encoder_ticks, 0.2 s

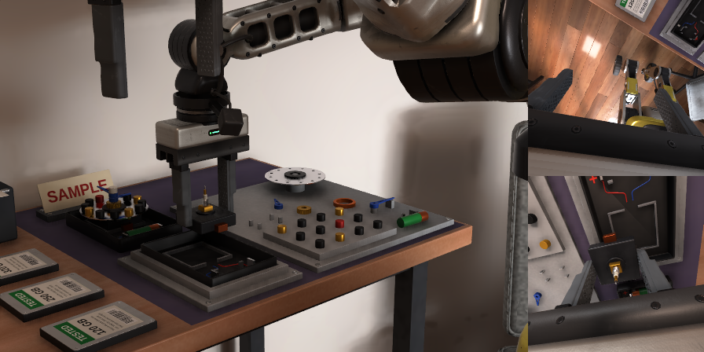R joints 88 9 -100 76 -89 80 -97, 472 7 910, 0 0 -100, 26 97 0, 55. L joints -8 122 33 126 -51 89 -134, 298 271 1142, 0 0 -100, 0 -100 0, 110. Torso joints 429. Base. Camera -190 824 1266, 55 -79 -28, -82 -57 -1
3051,2146,912,2916,1033,2958,942,55,1961,3433,2419,3476,1464,3056,528,110,429,0,0,2048

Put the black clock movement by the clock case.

3042,2098,912,2895,1029,2956,971,49,1961,3433,2419,3476,1464,3056,528,110,429,0,0,2048
